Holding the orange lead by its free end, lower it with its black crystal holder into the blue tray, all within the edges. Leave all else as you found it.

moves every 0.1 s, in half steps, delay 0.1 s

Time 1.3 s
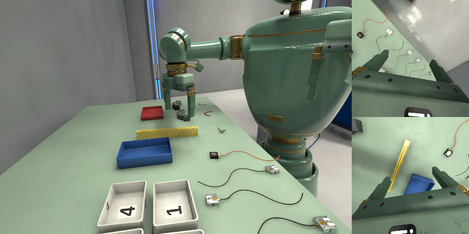C521 R499553396499600499563500423110e496506469 L573528322499600500563501423110e643490313

hold
R518502493500502500500
R543504482500506502500
R569508472500512502500 L502498502
R587510463498514502500
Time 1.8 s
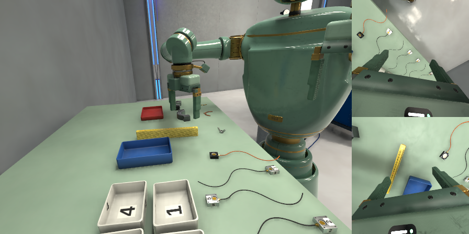C521 R508554393498600499560501420110e497505464 L573528322499600500563501423110e643490313

R595512459498516502500
R597512459498516504460
R599512459498516504460e530498431
R599512459498516502460
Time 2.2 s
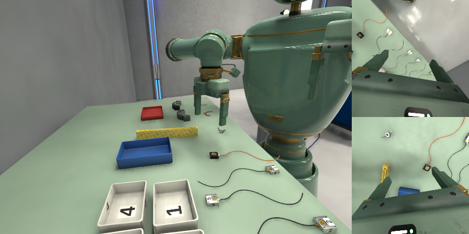C521 R529557383495600499549501413077e502503450 L573528322499600500563501423110e643490313

R597514461498514502460
R597514461498514502460
R595518461498516502484
R593526461496516502500
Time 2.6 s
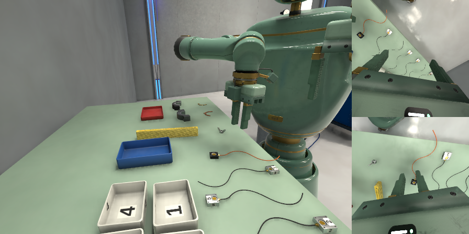C521 R549561374493600499538502408022e512502434 L573528322499600500563501423110e643490313

R591538461496516502500e560522436
R585546465498514502500
R571548471498510500500
R553542478496506500500
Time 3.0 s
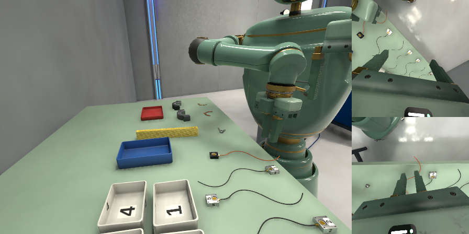C521 R568571366491600499528501404022e525506421 L573528322499600500563501423110e643490313

R530528489
R512510496
hold
hold
